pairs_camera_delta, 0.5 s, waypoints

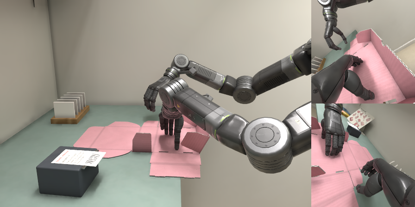R 10 20 1150, -13 99 11, -76 -2 -65, 40, tips 15 20 124, 21 74 125, 4 74 125, -12 75 122, -28 77 109. L 68 123 960, 0 95 30, 1 30 -95, 96, tips 16 10 123, 21 -105 124, 4 -106 125, -13 -107 122, -28 -104 103. Base. Camera 1200, -1 -96 -28

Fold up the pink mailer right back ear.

R: position x=-34 y=+13 z=+12 rotation rx=-5.3 ry=-12.9 rz=+5.4 grip=+1 thumb thumb_x=+0 thumb_y=+0 thumb_z=+0 index index_x=+0 index_y=+0 index_z=+0 middle middle_x=+0 middle_y=+0 middle_z=+0 ring ring_x=+0 ring_y=+0 ring_z=+0 little little_x=+0 little_y=+0 little_z=+0 | L: position x=+0 y=+10 z=+1 rotation rx=-1.9 ry=-1.0 rz=-0.6 thumb thumb_x=+0 thumb_y=-2 thumb_z=+0 index index_x=+0 index_y=+0 index_z=+0 middle middle_x=-2 middle_y=-3 middle_z=+0 little little_x=+0 little_y=-2 little_z=+0 | base forward=+0 left=+0 turn_left=+0.0
